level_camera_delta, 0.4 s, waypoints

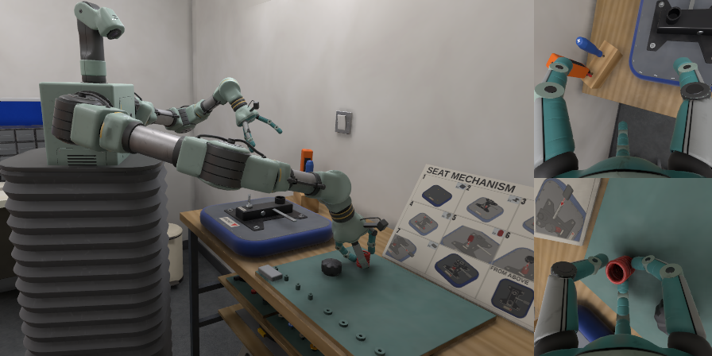R 267 440 935, 44 87 24, -76 50 -41, 37, tips 0 -32 147, 19 11 146, -21 12 147. L -16 213 1455, 54 81 -23, -37 -1 -93, 142, tips 0 82 147, 71 -41 147, -71 -41 147. Base. Camera 479, 1 24 97, 100 -3 0

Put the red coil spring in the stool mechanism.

R500500500500500500481t500506498i492495498m506496497 L500500500 B500500500
